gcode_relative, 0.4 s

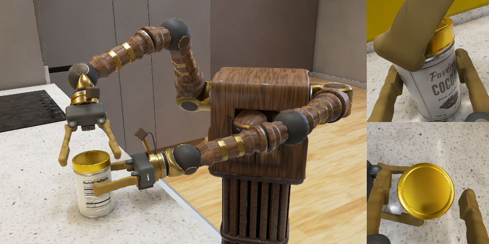R 633 -315 130, 63 37 -68, 49 -87 -1, 100. L 632 -304 75, 57 -82 -5, -82 -57 0, 76. Camera 1283 90 467, -90 -26 -34, -27 96 -3

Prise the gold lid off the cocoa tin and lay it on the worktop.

T1 G91 G1 X0.9 Y-0.4 Z-0.3
T2 G91 G1 X-0.1 Y-0.1 Z0.5 A-0.3 B-0.1 C0.0 S59.3
